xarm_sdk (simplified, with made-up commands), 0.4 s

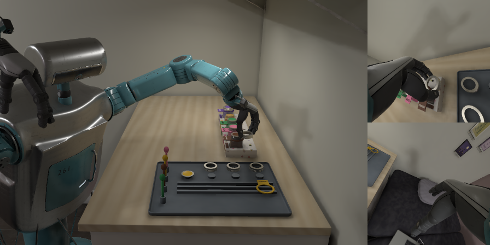R 444 -314 360, 0 0 -100, 100 0 0, 96, tips 15 -12 123, 21 106 124, 4 106 125. L 646 382 108, 1 0 -100, -36 -93 0, 39, tips 14 -20 124, 24 -75 125, 6 -74 125. Base. Camera 984 -692 566, -45 82 -36, 88 48 0
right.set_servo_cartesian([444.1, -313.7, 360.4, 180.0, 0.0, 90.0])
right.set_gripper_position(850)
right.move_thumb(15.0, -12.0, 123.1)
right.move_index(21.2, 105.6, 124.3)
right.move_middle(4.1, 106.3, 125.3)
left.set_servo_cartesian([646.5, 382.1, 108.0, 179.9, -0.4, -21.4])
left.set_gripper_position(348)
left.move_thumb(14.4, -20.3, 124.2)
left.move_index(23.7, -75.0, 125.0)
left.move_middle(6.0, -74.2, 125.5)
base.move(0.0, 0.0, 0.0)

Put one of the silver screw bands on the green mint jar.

right.set_servo_cartesian([444.5, -313.8, 360.0, 180.0, 0.0, 90.0])
left.set_servo_cartesian([615.5, 428.0, 116.0, 180.0, -0.2, -4.3])
left.set_gripper_position(216)
left.move_thumb(15.3, -39.3, 120.2)
left.move_index(22.5, -64.9, 123.1)
left.move_middle(6.0, -63.9, 122.1)
